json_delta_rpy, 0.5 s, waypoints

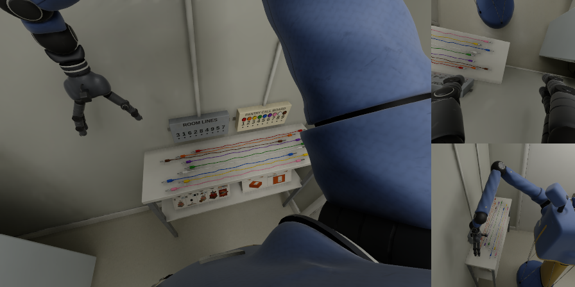R 677 153 418, 0 0 -100, 0 100 0, 152, tips 0 -92 177, 15 90 178, -15 90 178. Base. Head -22 48. Camera 131 -32 790, 62 -25 -75, -37 -93 0

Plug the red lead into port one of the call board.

{"arm": {"position": {"x": -3.9, "y": -53.7, "z": -14.4}, "rotation": {"roll": -0.1, "pitch": 0.1, "yaw": -4.9}, "grip": 0.89, "thumb": {"thumb_x": 0.0, "thumb_y": 12.0, "thumb_z": 0.0}, "index": {"index_x": 0.0, "index_y": -12.7, "index_z": 0.1}, "middle": {"middle_x": 0.0, "middle_y": -12.7, "middle_z": 0.1}}, "base": {"forward": 0.0, "left": -0.1, "turn_left": 0.0}}
